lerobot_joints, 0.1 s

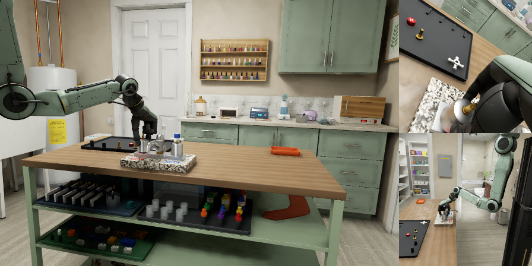R joints 31 -1 107 17 -73 -27, 521 -176 919, 0 0 -100, 100 -6 0, 25, tips 19 25 149, 20 87 150, 8 52 83, -13 48 74. Torso joints 786. Base. Camera -400 -786 1143, 92 35 -17, 36 -93 2
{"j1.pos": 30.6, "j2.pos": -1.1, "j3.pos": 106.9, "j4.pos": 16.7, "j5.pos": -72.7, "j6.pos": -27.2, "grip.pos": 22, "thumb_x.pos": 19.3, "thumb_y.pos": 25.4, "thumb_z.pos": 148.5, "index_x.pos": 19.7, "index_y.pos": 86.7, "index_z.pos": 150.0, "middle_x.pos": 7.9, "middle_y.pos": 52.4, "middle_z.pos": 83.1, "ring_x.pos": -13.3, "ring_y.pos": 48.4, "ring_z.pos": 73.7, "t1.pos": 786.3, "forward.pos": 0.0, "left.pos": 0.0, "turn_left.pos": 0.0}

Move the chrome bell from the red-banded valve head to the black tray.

{"j1.pos": 30.6, "j2.pos": -0.6, "j3.pos": 109.8, "j4.pos": 16.4, "j5.pos": -76.0, "j6.pos": -26.2, "grip.pos": 9, "thumb_x.pos": 20.4, "thumb_y.pos": 44.2, "thumb_z.pos": 144.5, "index_x.pos": 22.0, "index_y.pos": 66.8, "index_z.pos": 145.9, "middle_x.pos": 7.9, "middle_y.pos": 52.4, "middle_z.pos": 80.6, "ring_x.pos": -13.3, "ring_y.pos": 48.9, "ring_z.pos": 71.7, "t1.pos": 786.3, "forward.pos": 0.0, "left.pos": 0.0, "turn_left.pos": 0.0}
